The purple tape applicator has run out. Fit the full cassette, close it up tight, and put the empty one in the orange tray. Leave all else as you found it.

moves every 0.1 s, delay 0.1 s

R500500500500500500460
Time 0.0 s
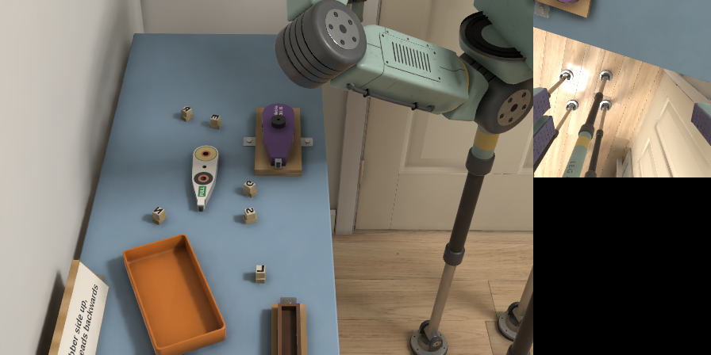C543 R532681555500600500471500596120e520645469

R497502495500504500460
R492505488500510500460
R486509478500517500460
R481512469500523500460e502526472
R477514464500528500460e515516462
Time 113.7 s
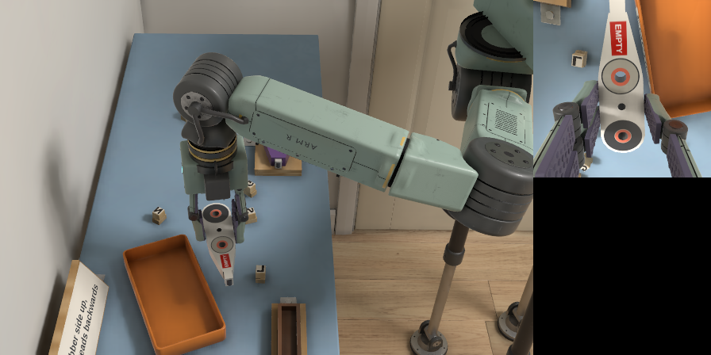C543 R483703440501600501402501482041e568661420

R467509483499492501500
R474513486499494501500
R483516491499495501500
R492516496
R498511498
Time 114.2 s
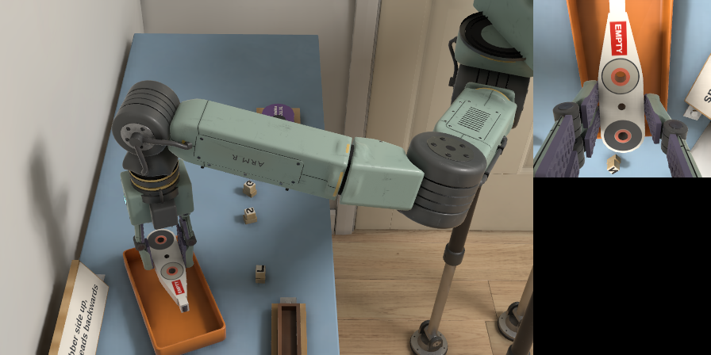C543 R466708432500600500405500468041e555664424

R500505499
hold
hold
R502508499
R503514498500499500500
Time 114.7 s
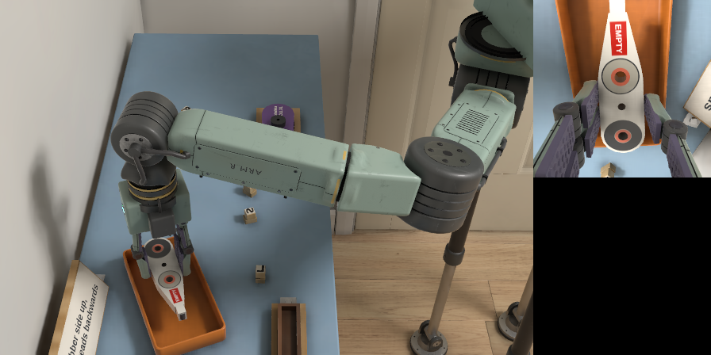C543 R466711431500600500406500467041e555665424

R502517498
R501515499
R501513500
R500510500
hold
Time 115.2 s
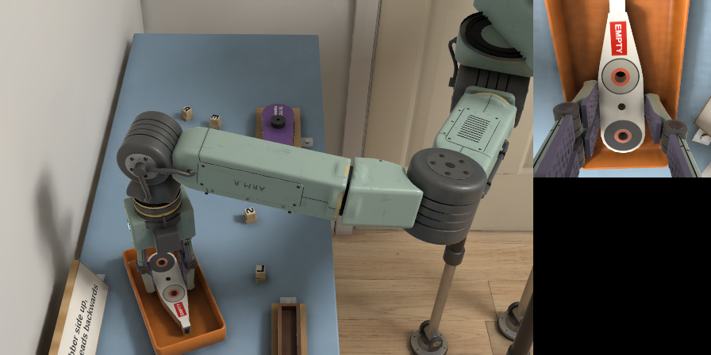C543 R467718431500600500406500466041e556669422

hold
R500501500
hold
R500501500500500500510
hold
hold
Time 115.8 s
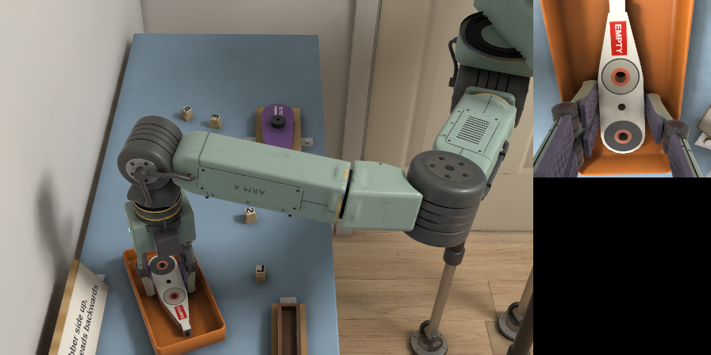C543 R467720431500600500406500466046e556669422

hold
R500495500
R500486500
R500475500
R500465501
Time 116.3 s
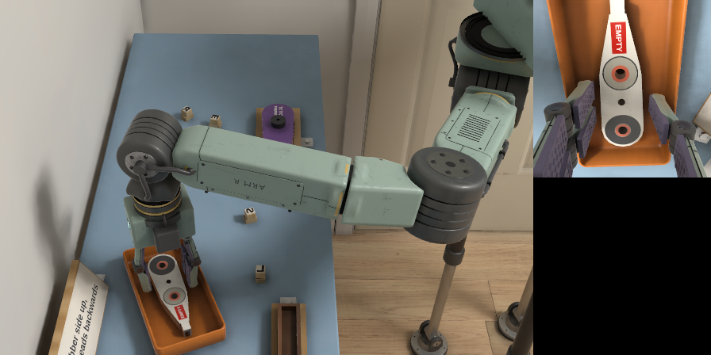C543 R467716431500600500406500466052e556668422

R503458502
R509455505
R516459508
R520468511
R521474511
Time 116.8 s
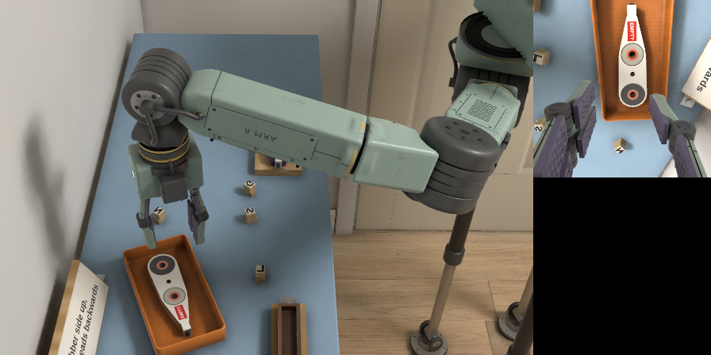C543 R472694433499600500406499466052e558658425

R517480510
R514485507
R510489506
R507493503
R503496502
